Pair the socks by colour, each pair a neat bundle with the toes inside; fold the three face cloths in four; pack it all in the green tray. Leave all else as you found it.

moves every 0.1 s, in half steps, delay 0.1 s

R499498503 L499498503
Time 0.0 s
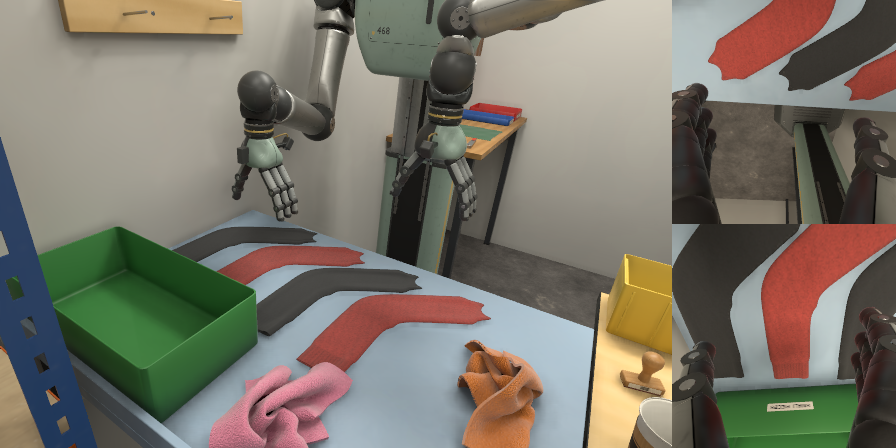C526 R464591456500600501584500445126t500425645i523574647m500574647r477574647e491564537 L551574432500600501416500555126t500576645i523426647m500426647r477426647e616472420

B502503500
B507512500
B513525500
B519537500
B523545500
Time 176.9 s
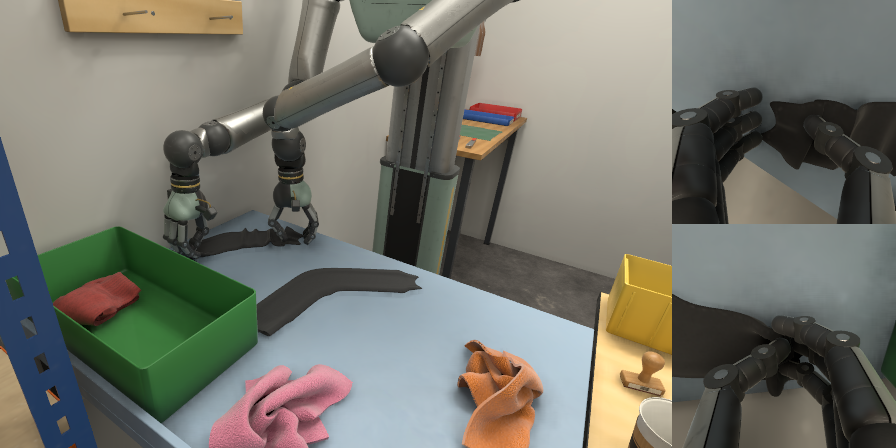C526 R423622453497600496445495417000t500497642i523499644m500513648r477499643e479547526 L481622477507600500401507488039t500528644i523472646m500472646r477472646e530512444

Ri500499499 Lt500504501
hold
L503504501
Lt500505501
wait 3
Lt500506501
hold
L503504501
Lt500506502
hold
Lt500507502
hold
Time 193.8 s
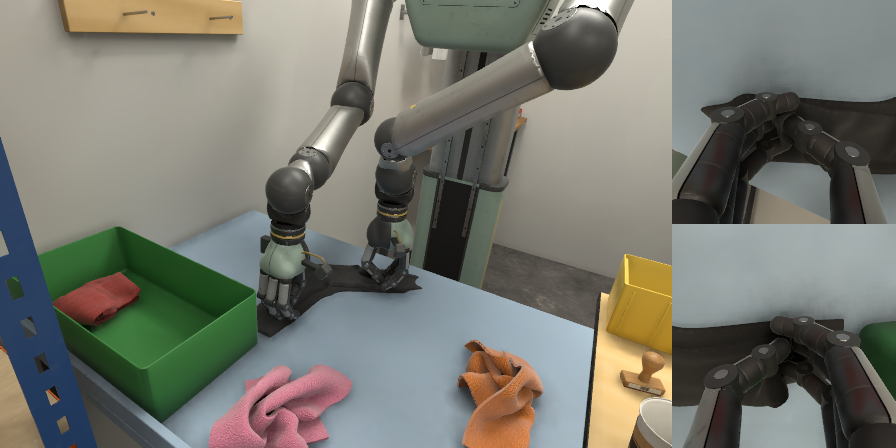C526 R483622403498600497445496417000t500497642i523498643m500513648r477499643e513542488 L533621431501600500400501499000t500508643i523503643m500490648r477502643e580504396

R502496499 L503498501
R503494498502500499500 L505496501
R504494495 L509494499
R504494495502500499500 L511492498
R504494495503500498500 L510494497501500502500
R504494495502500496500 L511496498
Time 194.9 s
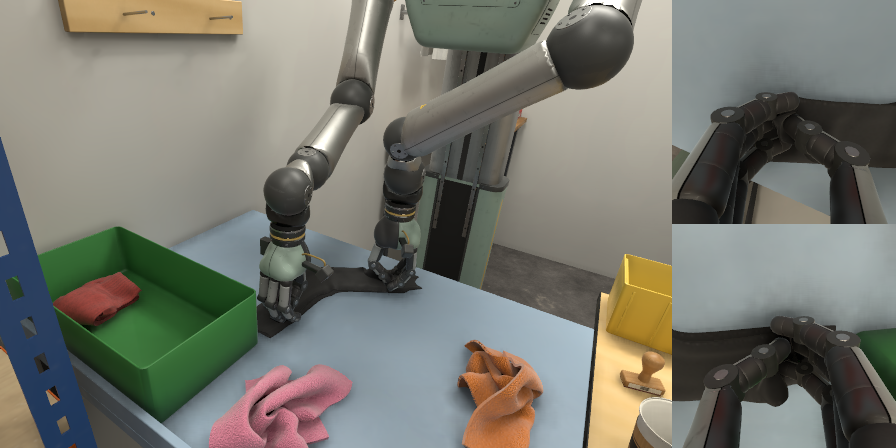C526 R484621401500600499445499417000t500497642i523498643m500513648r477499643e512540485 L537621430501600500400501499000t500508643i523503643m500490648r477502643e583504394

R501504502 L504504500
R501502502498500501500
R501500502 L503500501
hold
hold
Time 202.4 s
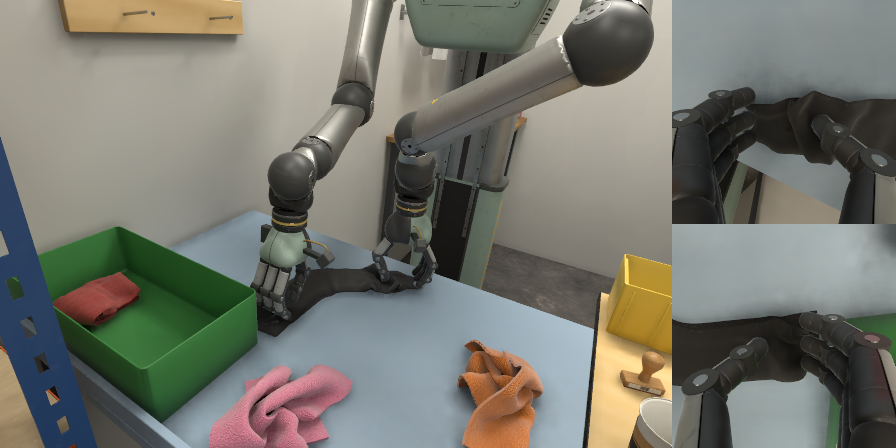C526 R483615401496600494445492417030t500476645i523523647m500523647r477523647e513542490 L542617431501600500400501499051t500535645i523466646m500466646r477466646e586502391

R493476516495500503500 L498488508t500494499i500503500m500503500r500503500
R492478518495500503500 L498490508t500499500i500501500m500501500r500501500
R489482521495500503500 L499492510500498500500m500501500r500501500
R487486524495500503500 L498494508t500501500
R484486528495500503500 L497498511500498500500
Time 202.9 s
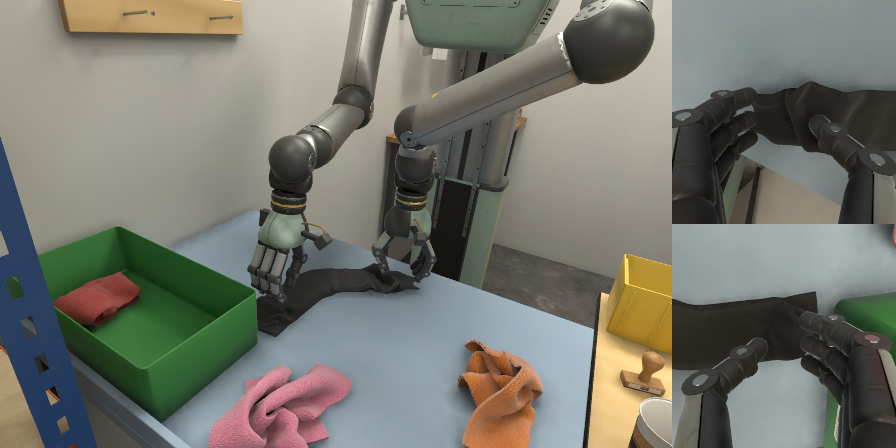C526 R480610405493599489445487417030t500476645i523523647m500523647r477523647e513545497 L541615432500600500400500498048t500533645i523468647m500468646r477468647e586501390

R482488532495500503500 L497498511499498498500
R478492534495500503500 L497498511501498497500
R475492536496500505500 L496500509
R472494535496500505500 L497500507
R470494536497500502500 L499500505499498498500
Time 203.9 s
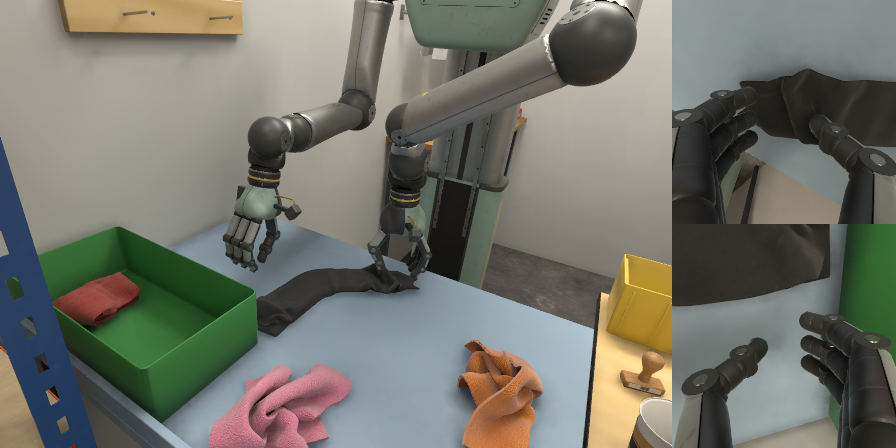C526 R464607423488598481446478419030t500476645i523523647m500523647r477523647e516549513 L540615436502600500400502495048t500533645i523468647m500468646r477468647e583503393

R459498536499500503500 L503502501
R465498530 L503502501
R472498524498500501500
R484498512
hold
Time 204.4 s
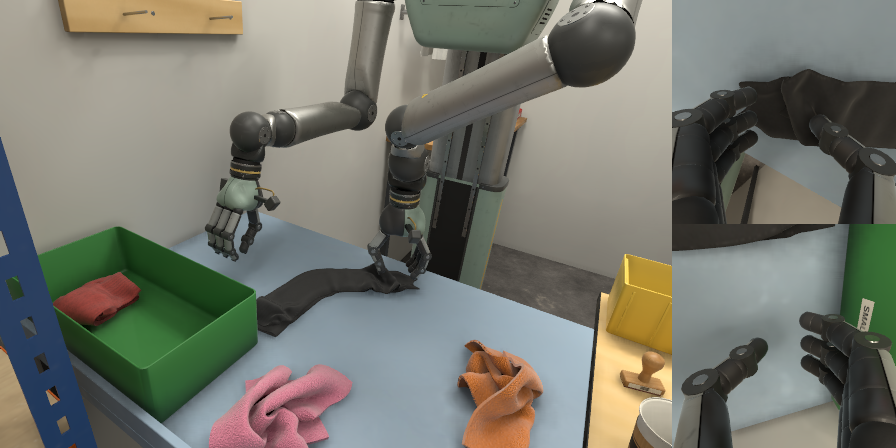C526 R454607432487597480446476419030t500476645i523523647m500523647r477523647e517550514 L540616435502600500400502495048t500533645i523468647m500468646r477468647e583503393

R501498502
L501500502
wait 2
L503502501
L503506501
L503512501501500502500
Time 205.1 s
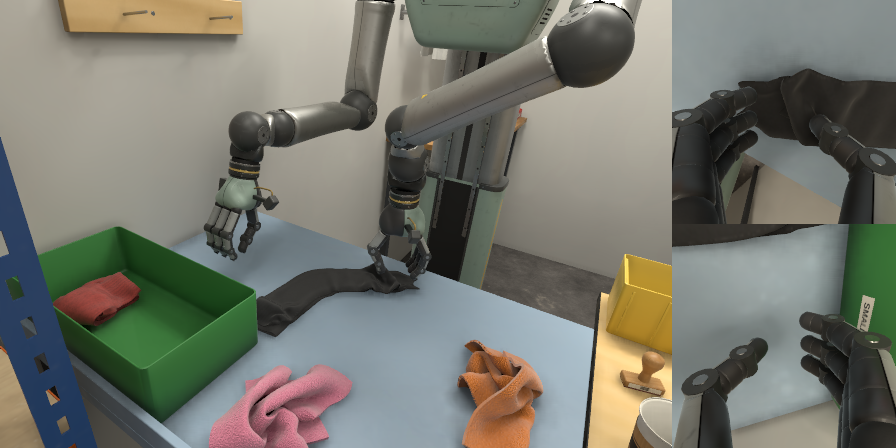C526 R454607432487597480446476419030t500476645i523523647m500523647r477523647e517550514 L540616436502600500400502495048t500533645i523468647m500468646r477468647e583503393

L501514502
L502514499499500503500
L502514499
L503512501
L501508502499500503500
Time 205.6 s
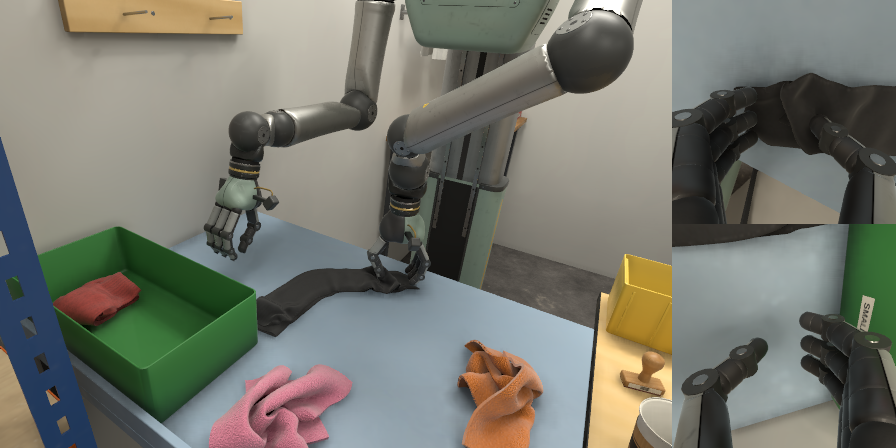C526 R454607432487597480446476419030t500476645i523523647m500523647r477523647e517550514 L540620435501600500400501496048t500533645i523468647m500468646r477468647e584505394

L501504502
hold
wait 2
L503500501
L503502501
L503504501
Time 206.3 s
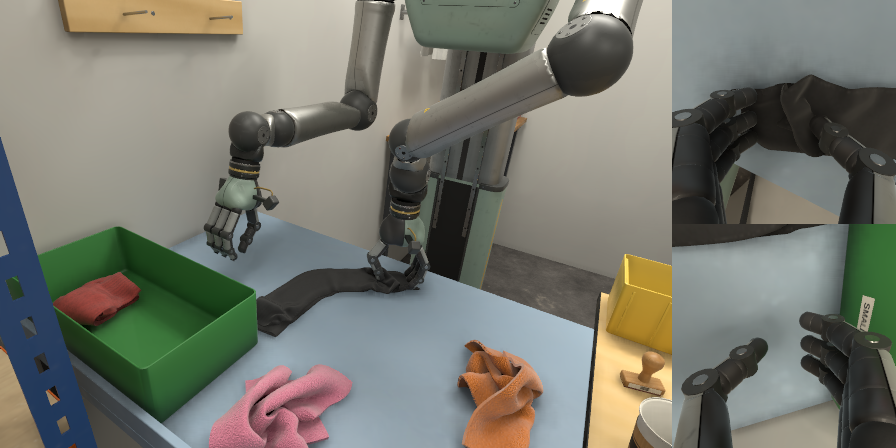C526 R454607432487597480446476419030t500476645i523523647m500523647r477523647e517550514 L540622435500600500400500496048t500533645i523468647m500468646r477468647e584506394

L501504502
L501504502
hold
Lt500501501
hold
L503504501
hold
Lt500502501
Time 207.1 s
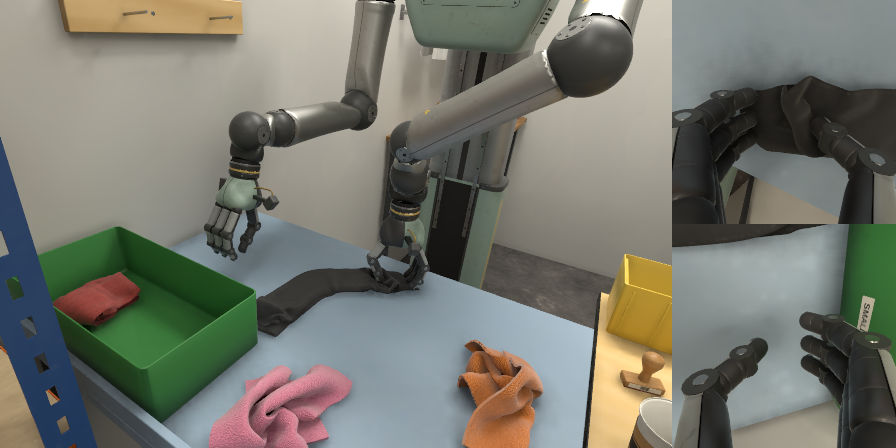C526 R454607432487597480446476419030t500476645i523523647m500523647r477523647e517550514 L539622435499600500400499496047t500533645i523468647m500468646r477468647e584507394

L503502501
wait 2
Lt500499500i500502500m500501500r500502500
Lt500498500i500501500r500501500
L501504502501500497500t500494499i500503500m500503500r500503500
L499504503t500497500
L501504502t500496500i500505500m500505500r500505500
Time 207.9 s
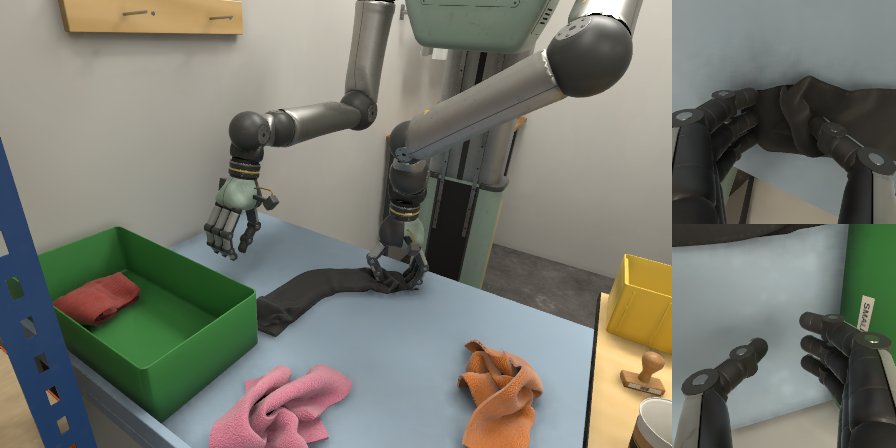C526 R454607432487597480446476419030t500476645i523523647m500523647r477523647e517550514 L539622435499600500400499495044t500531645i523469647m500469646r477469647e584506394

L501504502t500497500i500505500m500505500r500505500
Lt500498500i500501500m500501500r500501500
L501504502t500493498i500503499m500503499r500503499
L501504502500502496500t500498500i500502500m500502500r500503500
L501504502t500497501i500505500m500504500r500505500
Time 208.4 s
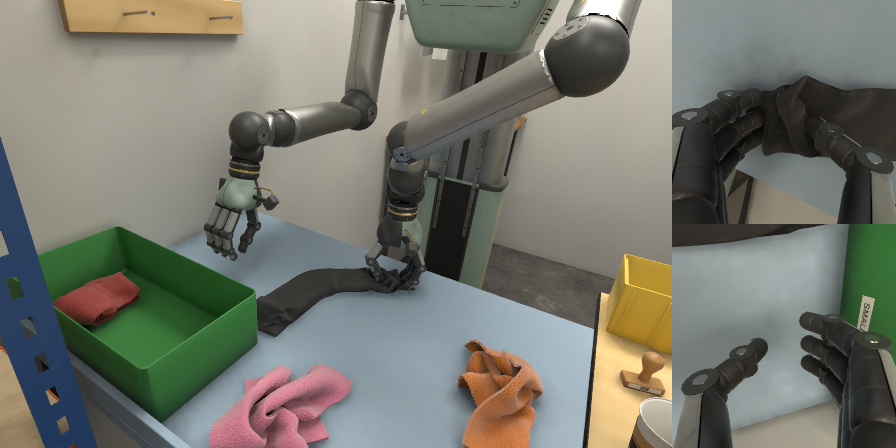C526 R454607432487597480446476419030t500476645i523523647m500523647r477523647e517550514 L538622435500600500400500496036t500527644i523473646m500473646r477473646e584507395

Lt500498501
L501504502t500498501i500504500m500504500r500505500
L501504502t500497501i500505500m500504500r500505500
L501504502t500497501m500504500r500505500
L501504502t500495501i500505500m500504500r500505500
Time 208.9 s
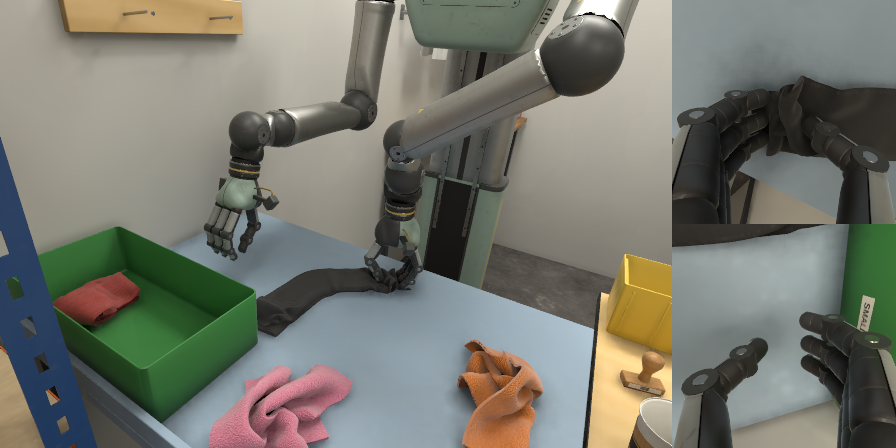C526 R454607432487597480446476419030t500476645i523523647m500523647r477523647e517550514 L537622435501600500400501496028t500525644i523479646m500478646r477480647e582506396

L501504502501500497500i500505500m500504500r500505500
L501504502t500495500i500505500m500504500r500505500
Lt500495500i500505500m500504500r500504500
L503504501t500495500i500505500m500504500r500505500
L503504501t500501500i500505500m500504500
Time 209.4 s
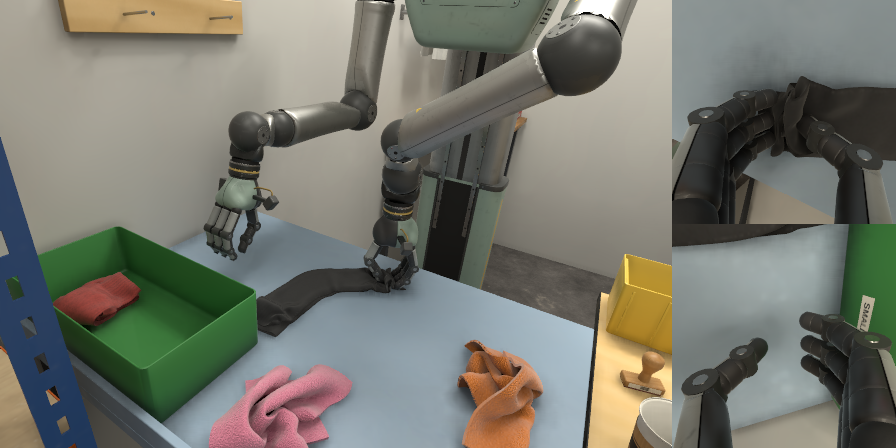C526 R454607432487597480446476419030t500476645i523523647m500523647r477523647e517550514 L536622435501600500400501496019t500520645i523486647m500484646r477486647e582506396

L503504501500500496500t500501500i500505500m500504500r500505500
L503504501i500505500m500504500r500505500
L501504502i500505500m500504500r500505500
Li500505500m500504501r500505500
Li500506500m500504500r500506500
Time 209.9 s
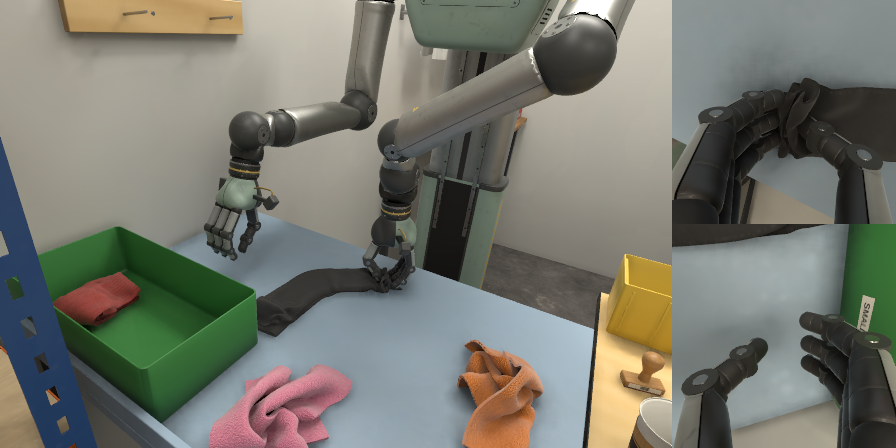C526 R454607432487597480446476419030t500476645i523523647m500523647r477523647e517550514 L536622435502600500400502496013t500519644i523492647m500489646r477492647e581506397

Li500506500m500505500r500506500
L503502501i500506500m500506500r500506500
Li500505499m500506500
Lt500501501m500506499r500503499
Lt500500501m500503499r500503499
Lt500495499i500505498m500504498r500505498
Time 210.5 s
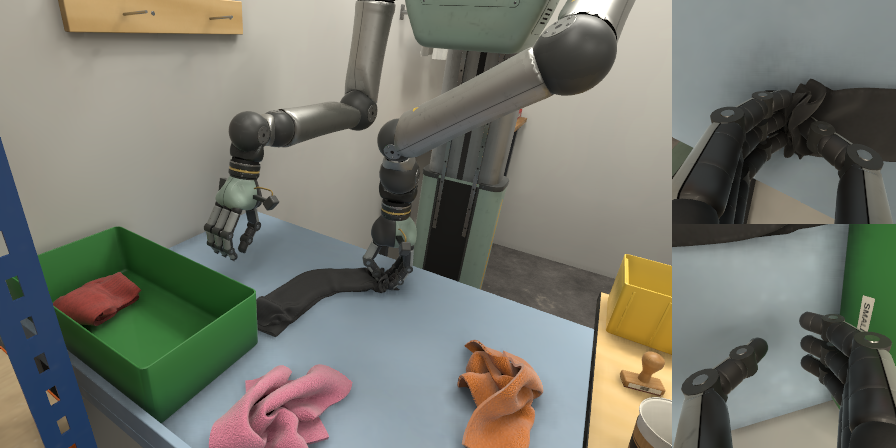C526 R454607432487597480446476419030t500476645i523523647m500523647r477523647e517550514 L536622435503600500400503496009t500520644i523498647m500494648r477498648e581506397

Lt500500501i500502499m500504499r500501499
Lm500503499
Lt500494498i500504498m500505497r500503498
Lt500488496i500507497m500509496r500507497
L500500500t500484494i500509496m500511495r500509496
L498494501500498500500
L494486501
L488478500500496500500t500499500i500498500m500503498r500499500
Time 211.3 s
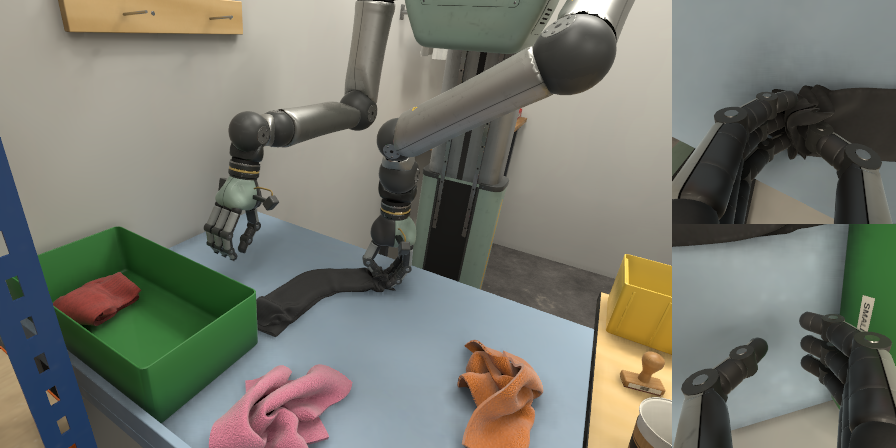C526 R454607432487597480446476419030t500476645i523523647m500523647r477523647e517550514 L536622435503600500400503496007t500519644i523503646m500494648r477502646e580506397

L487474501501496502500t500494498i500501499m500506497r500502499
L484474500499496503500t500488496i500504498m500510496r500505498
L481474500498494501500t500485494i500507497m500511495r500507496
L477476500500492500500t500485494
L477480500501492497500
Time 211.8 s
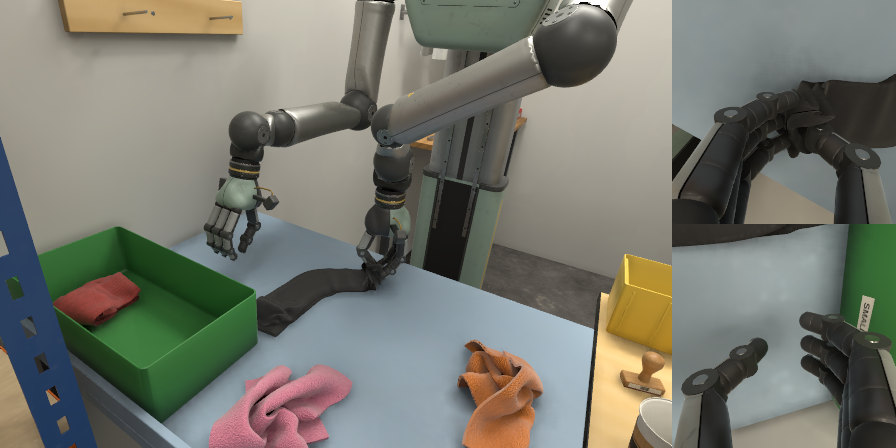C526 R454607432487597480446476419030t500476645i523523647m500523647r477523647e517550514 L531615435501600500400501492007t500518644i523503645m500494648r477502646e579503396

L474480499501492497500r500506497
L472480500501492497500
L471482499499492498500
L469486500500492500500
L471490499502492499500
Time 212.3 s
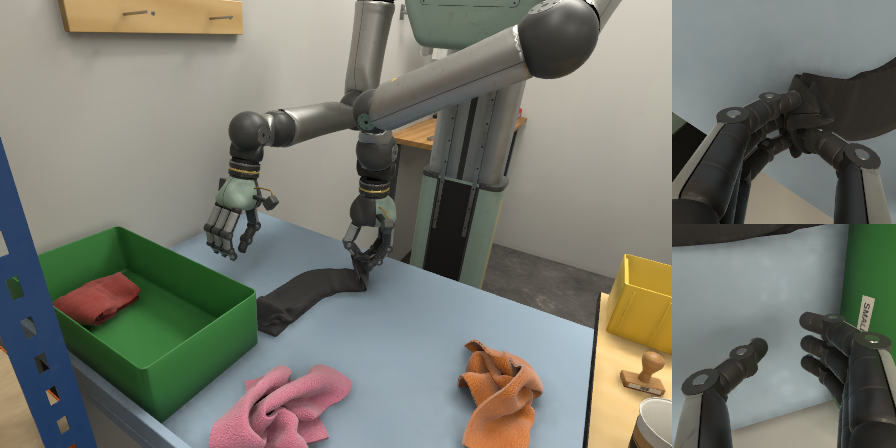C526 R454607432487597480446476419030t500476645i523523647m500523647r477523647e517550514 L524610435504600501401504484007t500518644i523505645m500494648r477502645e573501399

L472494496501492497500
L471500494501492497500
L470506492501490497500
L472508491501490497500
L473512490501492497500
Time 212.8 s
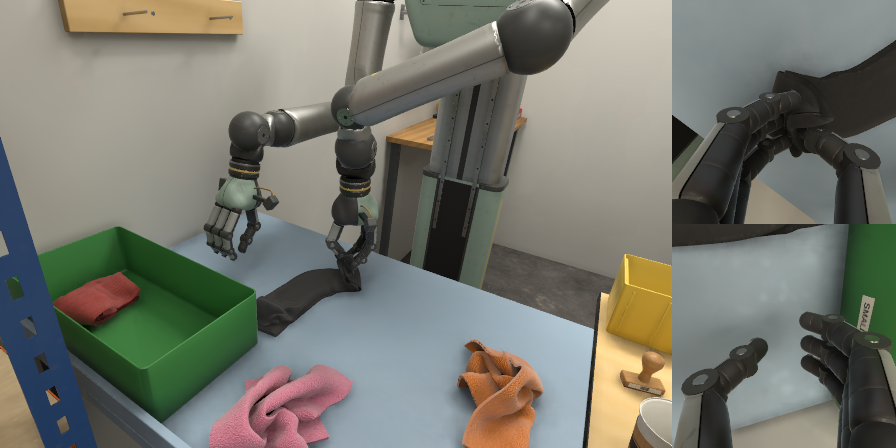C526 R454607432487597480446476419030t500476645i523523647m500523647r477523647e517550514 L515610433506600502403506476007t500518644i523505645m500494648r477502645e568501404

L475514489501492497500i500503498m500512495
L476516491501492497500
L479516492499494498500
L482518492499494498500
L484520493
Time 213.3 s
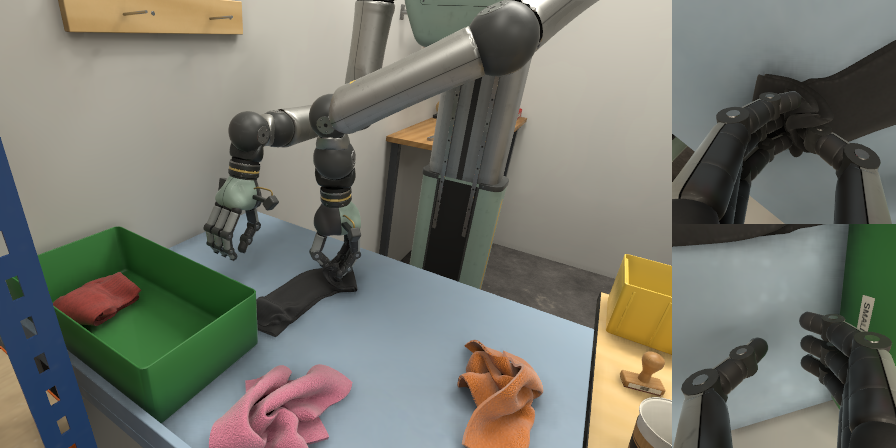C526 R454607432487597480446476419030t500476645i523523647m500523647r477523647e517550514 L507614430509600503405510470007t500517644i523505644m500493648r477503645e561503413

L489520493500496500500
L492516495
L498510497
L502504499500500500500
hold
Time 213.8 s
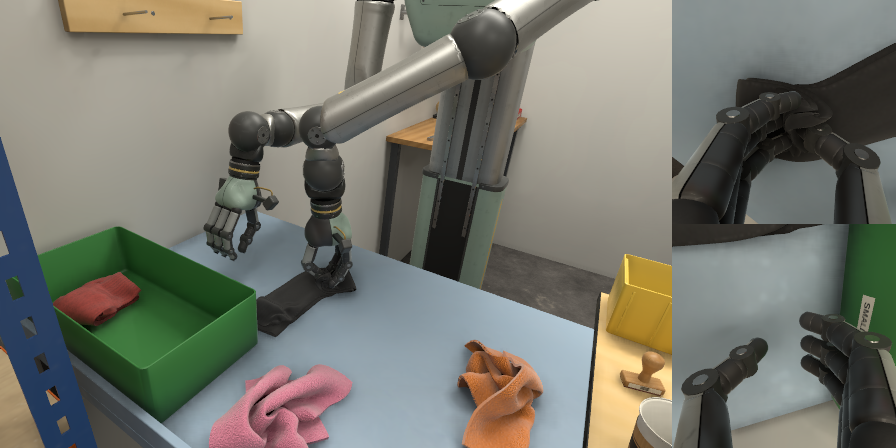C526 R454607432487597480446476419030t500476645i523523647m500523647r477523647e517550514 L504619429510599504406510467006t500517644i523505644m500493648r477503645e557505420

hold
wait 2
L503500501
L503504501
hold
hold
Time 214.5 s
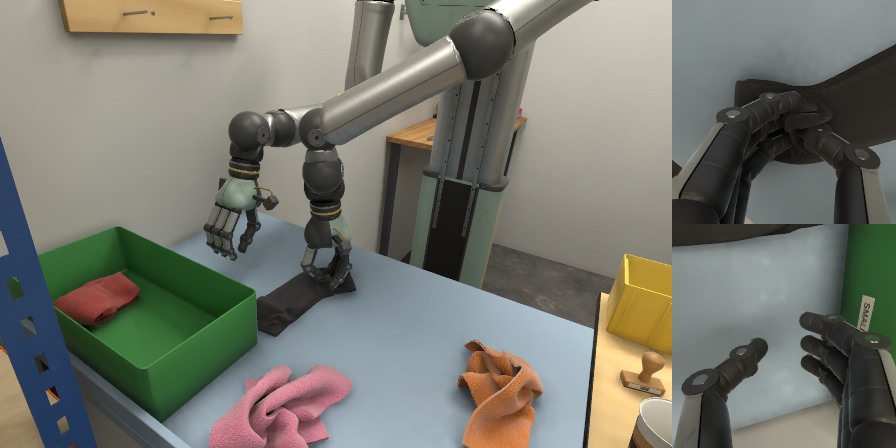C526 R454607432487597480446476419030t500476645i523523647m500523647r477523647e517550514 L504620429510599504406511467006t500517644i523505644m500493648r477503645e557506421

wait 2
L505500501
L508502505
L510502508
L513500511
L514498512
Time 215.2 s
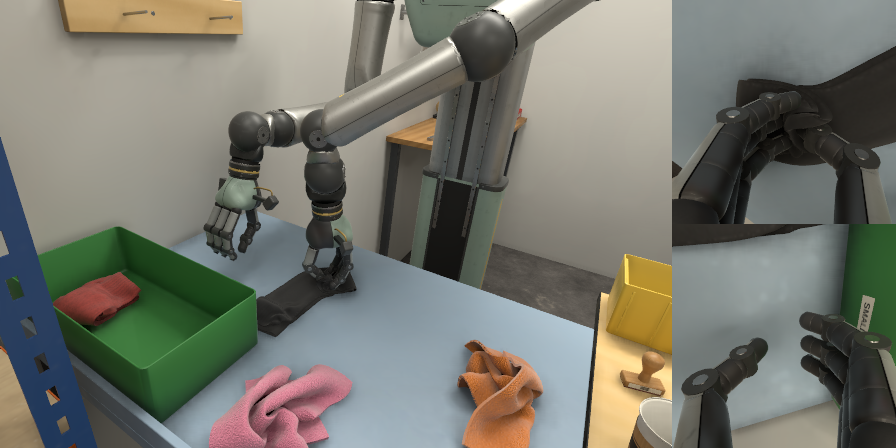C526 R454607432487597480446476419030t500476645i523523647m500523647r477523647e517550514 L505620430510599504406510467006t500517644i523505644m500493648r477503645e558506421

L514498512
L514500512
L514500515
L515498514
L514498512
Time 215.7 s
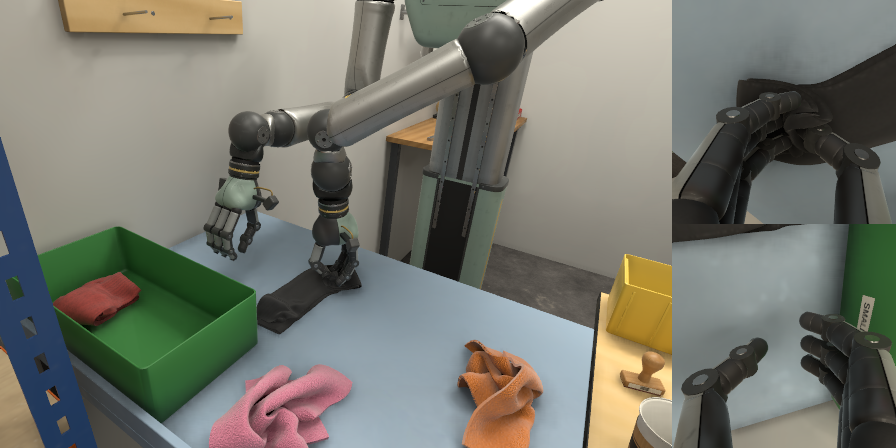C526 R454607432487597480446476419030t500476645i523523647m500523647r477523647e517550514 L508620433510599504406510467006t500517644i523505644m500493648r477503645e560507418

L513500511
L511500510
L508500505
hold
hold
hold
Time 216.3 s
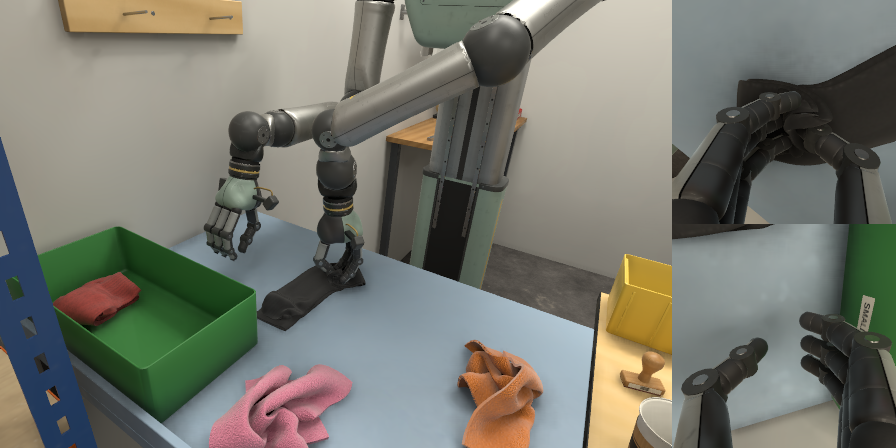C526 R454607432487597480446476419030t500476645i523523647m500523647r477523647e517550514 L510620435510599504406511467006t500517644i523505644m500493648r477503645e561507416

L503496501t500488495i500501499m500510495r500503498
L503492501t500493498i500492501m500502497r500494500
Lt500499500i500483502m500493498r500484501
Lt500501501i500480502m500490499r500484501
Lt500503501i500481502m500491499r500483501
L503498501t500503501m500493500
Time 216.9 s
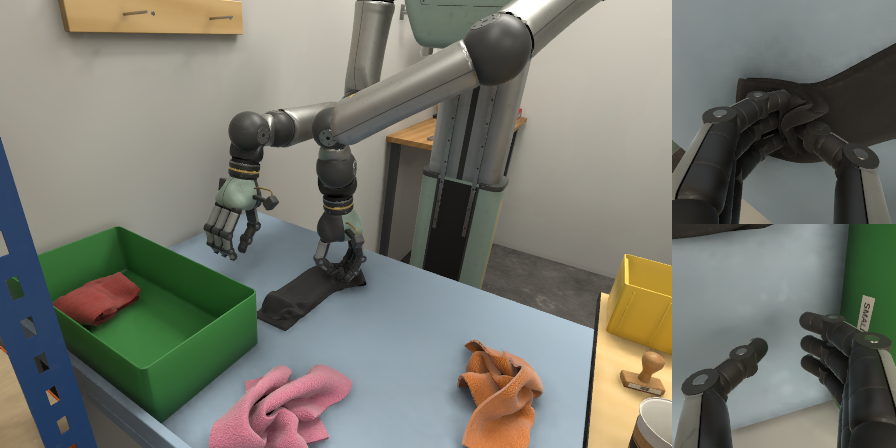C526 R454607432487597480446476419030t500476645i523523647m500523647r477523647e517550514 L510620435510599504406511467011t500516644i523493645m500488646r477492646e561507416

Lt500502501i500495501m500498500r500495501
Li500499500
Li500501500
hold
Lt500499500i500501500
L499498498
L496496498
L491494496
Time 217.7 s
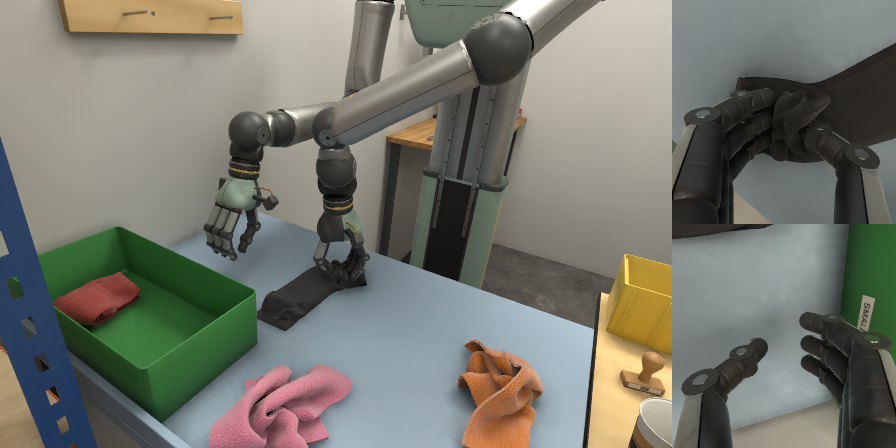C526 R454607432487597480446476419030t500476645i523523647m500523647r477523647e517550514 L510620435510599504406511467019t500519645i523483647m500483646r477483647e561507416

L487494494
L484496493498500501500
L483496494498500504500
L482496492496500509500
L480496491495500512500
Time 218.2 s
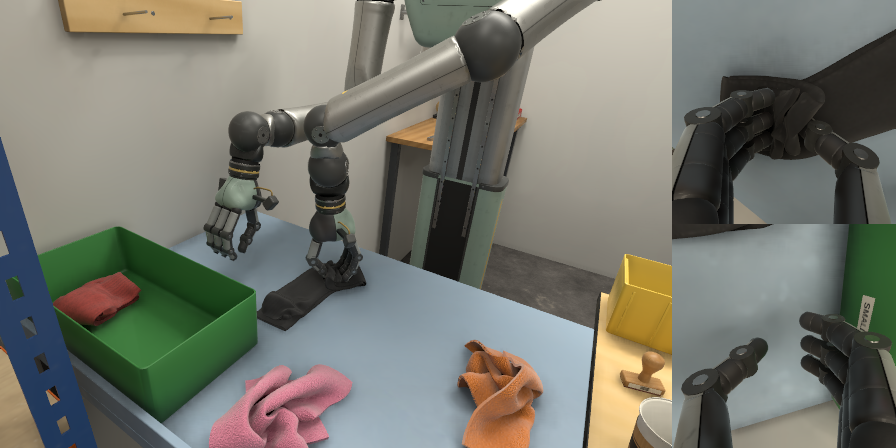C526 R454607432487597480446476419030t500476645i523523647m500523647r477523647e517550514 L505619433509600503406510467018t500519645i523483647m500483646r477483647e559506419

L484494493495500512500
L489490497496500509500
L493476497
L495462499499500503500
L496454498
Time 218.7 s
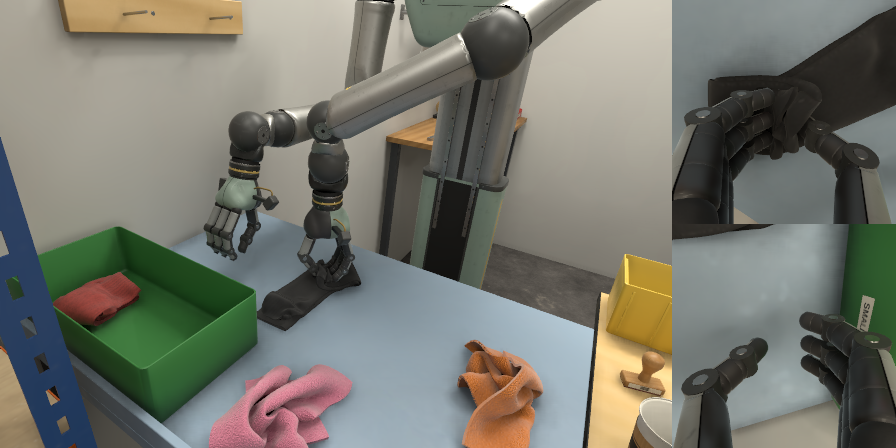C526 R454607432487597480446476419030t500476645i523523647m500523647r477523647e517550514 L501616432501600500406501467018t500518645i523483647m500483646r477483647e560504415

L500456500
L511466498
L521474497
L541480490
L557482487
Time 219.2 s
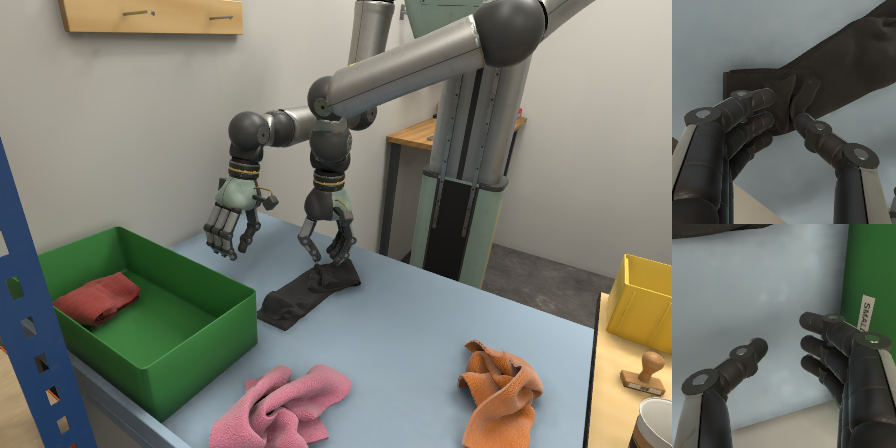C526 R454607432487597480446476419030t500476645i523523647m500523647r477523647e517550514 L502607431500600499406500467018t500518645i523483647m500483646r477483647e562499408

L571484483
L584486480
L588488480
L590488479
L585490479
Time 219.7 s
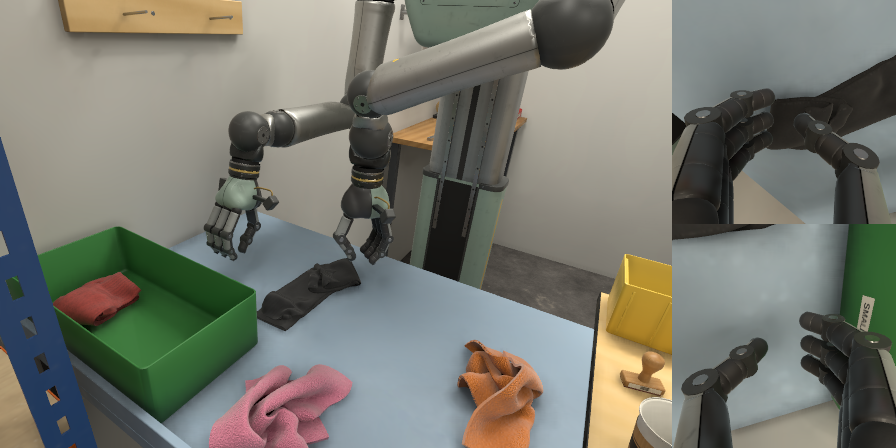C526 R454607432487597480446476419030t500476645i523523647m500523647r477523647e518550514 L521603426500600499406500467018t500518645i523483647m500483646r477483647e577498394

L581494480
L576496483
L573494482
L570494481
L568496481
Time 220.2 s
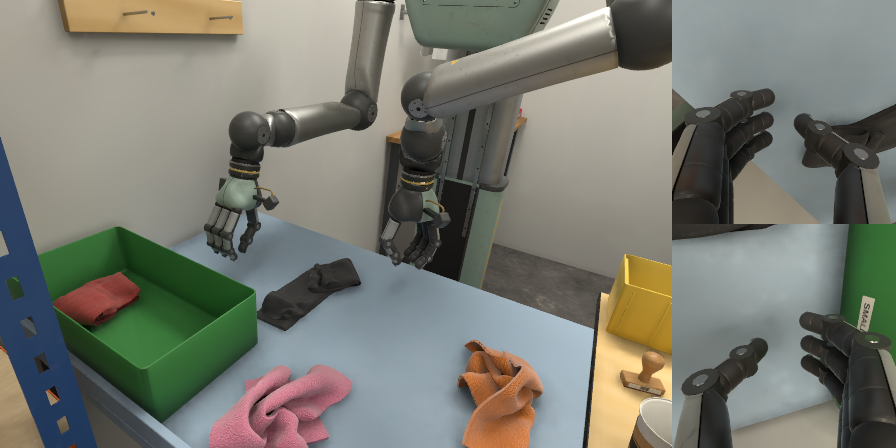C526 R454607432487597480446476419030t500476645i523523647m500523647r477523647e517550514 L542601421500600500406500467018t500518645i523483647m500483646r477483647e596496383

L568496481
L568496481e560482480
L566498482
L558498484
L548500488
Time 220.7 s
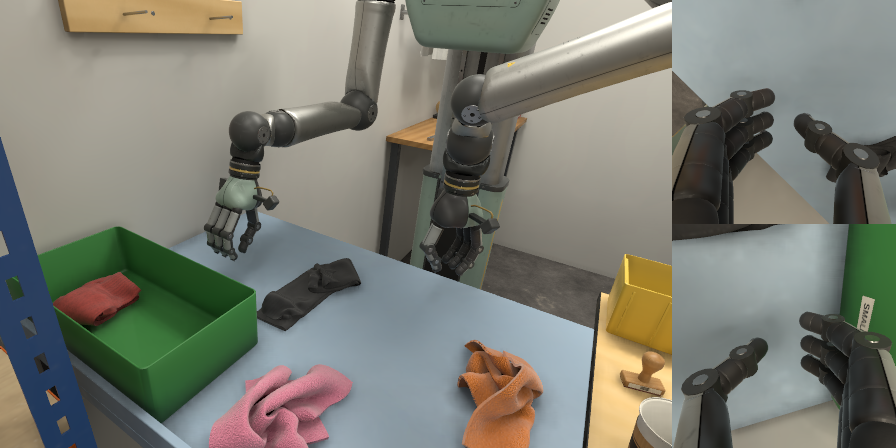C526 R454607432487597480447476419030t500476645i523523647m500523647r477523647e517550514 L560600415500600500406500467018t500518645i523483647m500483646r477483647e613492378

L534498491
L520498498
hold
hold
hold
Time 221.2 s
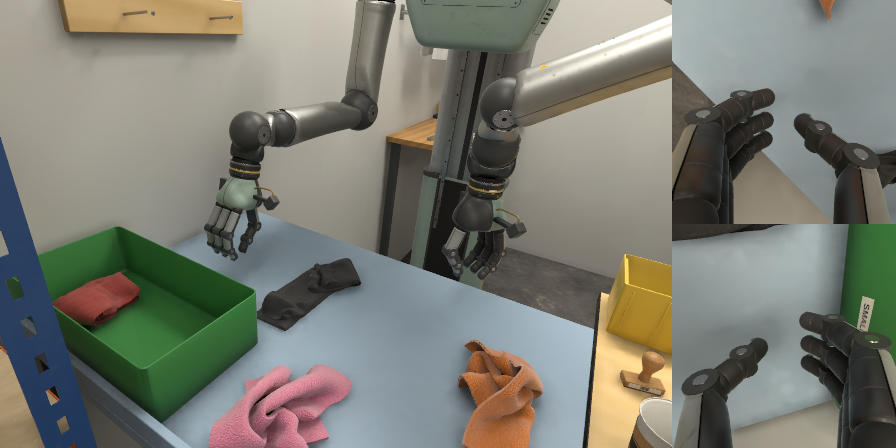C526 R454607431487597480447476419030t500476645i523523647m500523647r477523647e517550514 L568600413500600500406500467018t500518645i523483647m500483646r477483647e621491377

hold
L499500503
hold
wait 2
R510498494t500497500i500503500m500503500r500503500
R522498487502500499500
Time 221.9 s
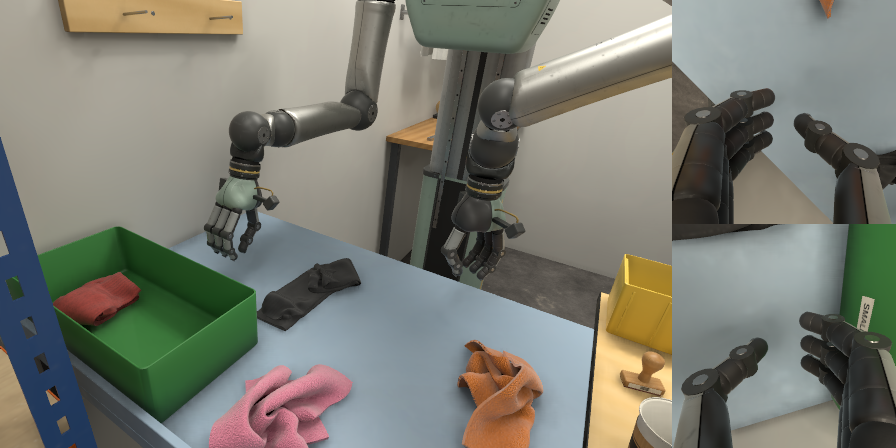C526 R454607431487597480447476419030t500476645i523523647m500523647r477523647e517550514 L568600413500600500406500467018t500518645i523483647m500483646r477483647e621491377

R532498479503500498500i500503500
R538500473505500497500
R542502468505500497500
R543502467505498497500
R541502467505498497500
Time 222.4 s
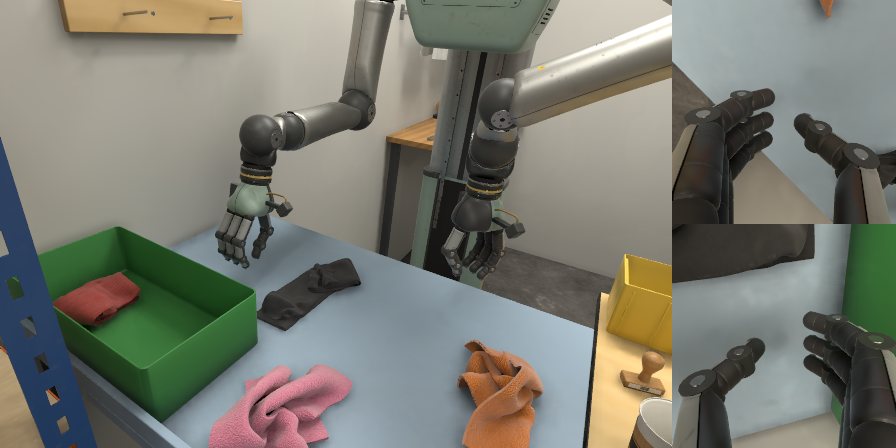C526 R462607425489598484446480418035t500473645i523526647m500526647r477526647e516549512 L568600413500600500406500467018t500518645i523483647m500483646r477483647e621491377

R541504467505498497500
R539506468505500497500
R539506468507500496500
R534510468508498493500
R531514470508498493500
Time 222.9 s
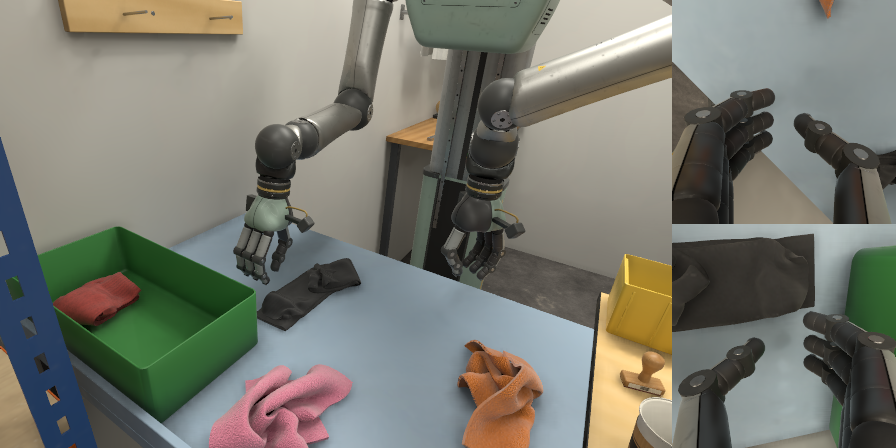C526 R473609415492599489446486417035t500473645i523526647m500526647r477526647e513548505 L568600413500600500406500467018t500518645i523483647m500483646r477483647e621491377

R528522469509498495500
R523528472509498495500
R517526478508498493500
R512518486504498495500
R508508493502500499500
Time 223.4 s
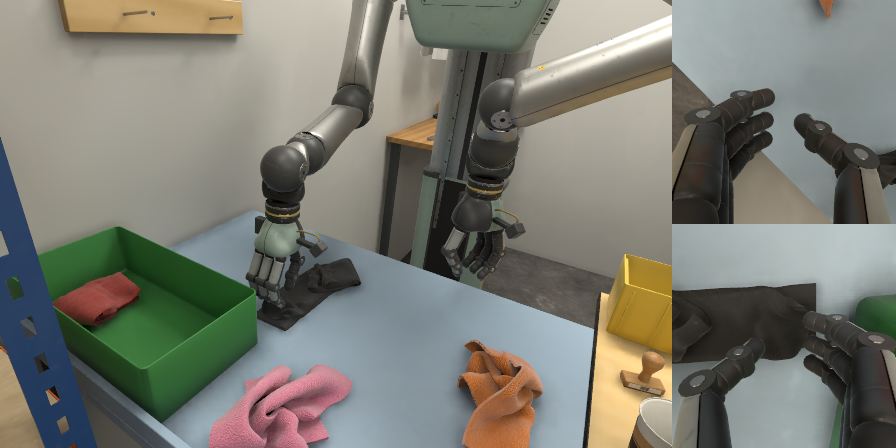C526 R480615407498600497447497415035t500473645i523526647m500526647r477526647e513544493 L568600413500600500406500467018t500518645i523483647m500483646r477483647e621491377

R503502501500500500500
hold
hold
hold
hold
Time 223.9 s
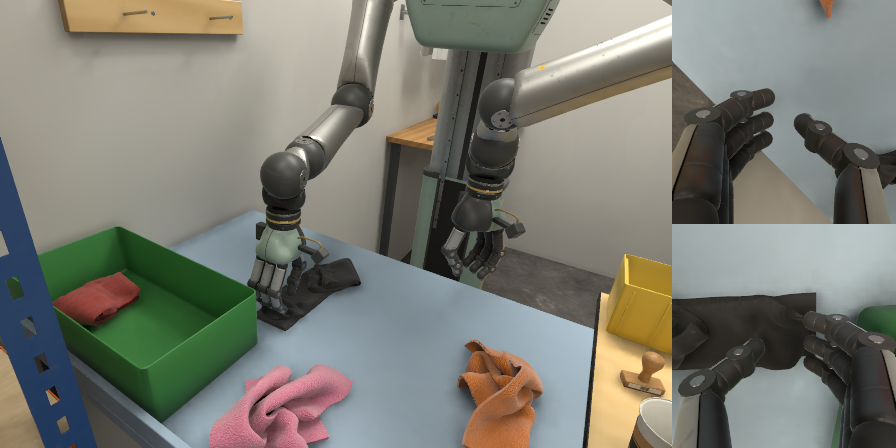C526 R481617406499600498448498415035t500473645i523526647m500526647r477526647e513543492 L568600413500600500406500467018t500518645i523483647m500483646r477483647e621491377

hold
R499498503
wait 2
R499500503
R498506501
R497510499
R499512498
R499514498500500500500
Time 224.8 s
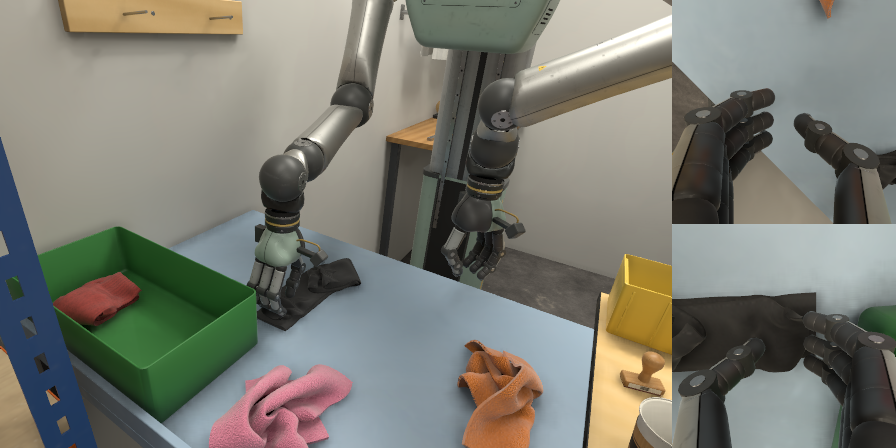C526 R481618406499600498448498415035t500473645i523526647m500526647r477526647e512543491 L568600413500600500406500467018t500518645i523483647m500483646r477483647e621491377

R499514498
R499510498
R499506498500500500500
hold
R499500503
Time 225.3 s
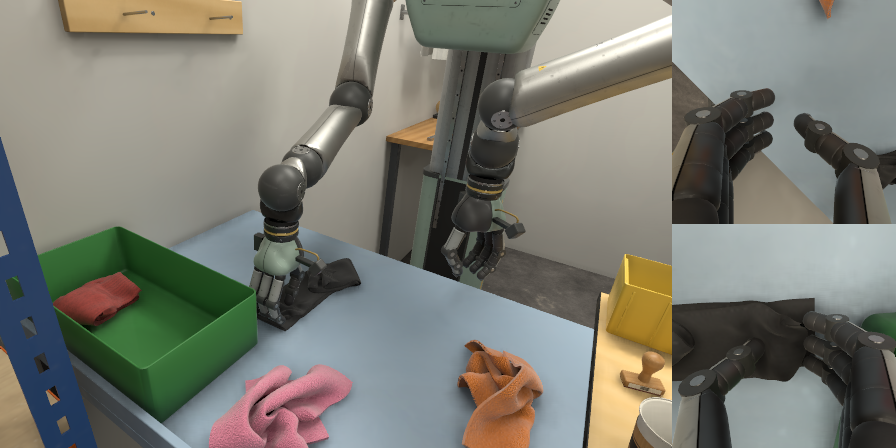C526 R480621405499600498448498415035t500473645i523526647m500526647r477526647e512542489 L568600413500600500406500467018t500518645i523483647m500483646r477483647e621491377

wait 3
R501500502
R501504502
R501504502
R499504503
R499504503t500499500
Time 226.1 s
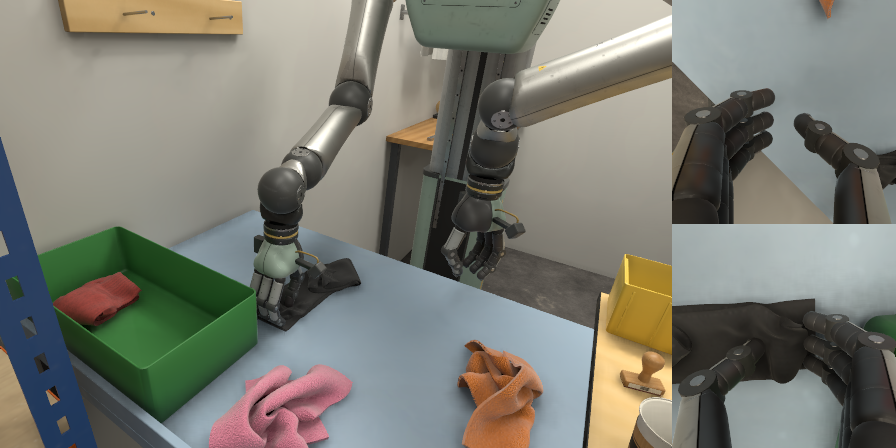C526 R480623405499600499448498415035t500473645i523526647m500526647r477526647e511542488 L568600413500600500406500467018t500518645i523483647m500483646r477483647e621491377

hold
Rt500499500
R499504503
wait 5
Rr500499500
R502504503t500506499i500496499m500497499r500496499
R503504505t500512497i500493498m500493498r500493498
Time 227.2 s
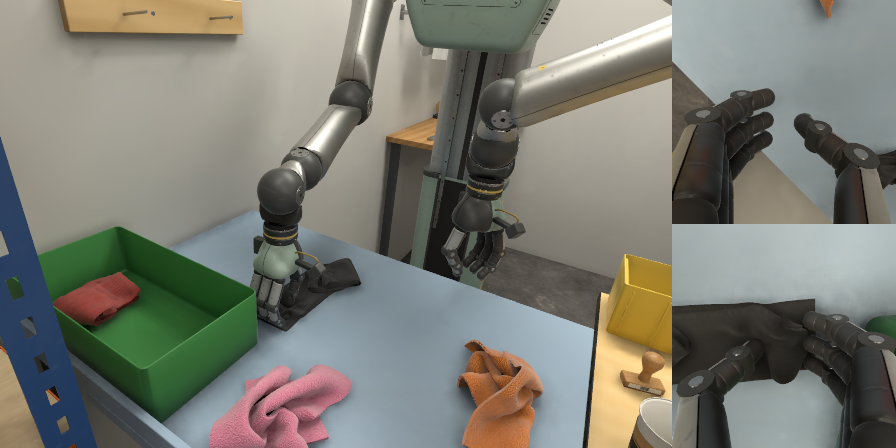C526 R480623405499600499448499415036t500473645i523526647m500526647r477526647e511541488 L568600413500600500406500467018t500518645i523483647m500483646r477483647e621491377

R502504508t500516495i500491498m500491498r500491498
R501504506t500515495i500492498m500492498r500492498
R500502504498500501500t500511497i500494499m500493499r500494499
R503502505t500507498i500495499m500494499r500495499
R503502505498500501500t500505499i500495499r500495499
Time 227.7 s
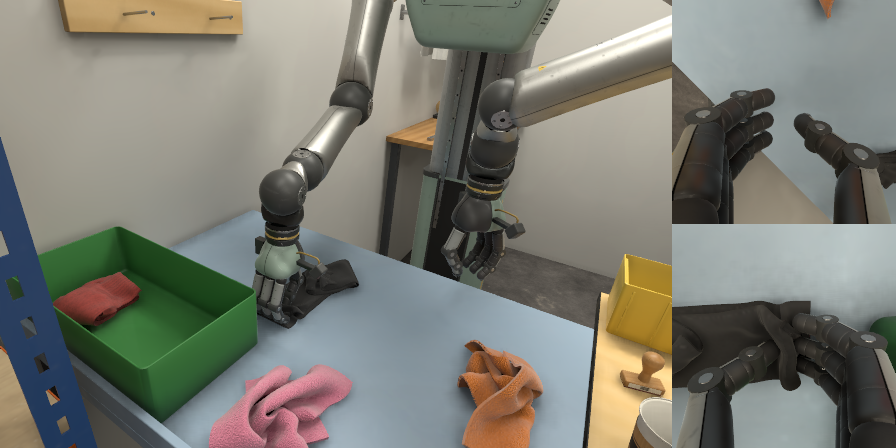C526 R481624406499600499448498415010t500488640i523516644m500516644r477516644e512542489 L568600413500600500406500467018t500518645i523483647m500483646r477483647e621491377

R501502506t500505500i500495500m500496500r500495500
R501504506498500501500t500504500m500496500
R501504506t500504500i500497500m500495500r500497500
R502504508t500505498i500496499m500494499r500496499
R502504508500500500500t500505498r500496499
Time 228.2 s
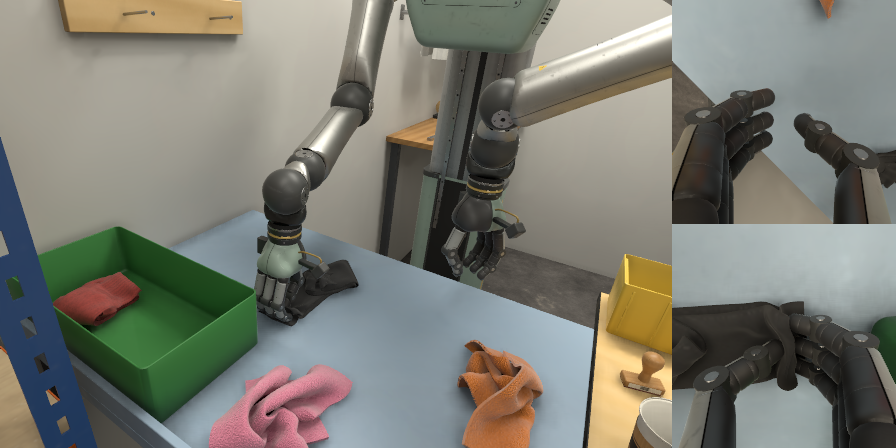C526 R481624406498600497448497415005t500492640i523512644m500514645r477511645e512543491 L568600413500600500406500467018t500518645i523483647m500483646r477483647e621491377

R502506508t500506498i500496499m500493498r500496499
R503504510500500500500
hold
R503506510i500497500m500492499r500497500
Rm500492498
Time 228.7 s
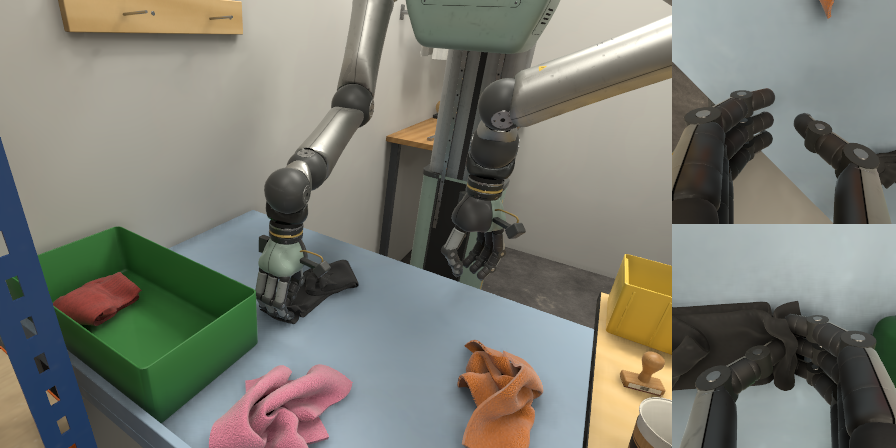C526 R482624407497600496448496415003t500493640i523509644m500514645r477509644e513543492 L568600413500600500406500467018t500518645i523483647m500483646r477483647e621491377

Rt500505498
R501506506t500506498i500497499m500491498r500497499
Rr500497499
R503504505
Ri500497499r500496499
Rt500507497m500490497
Ri500497499
hold
Ri500497499
R502502508500500500500
R503494510498502501500
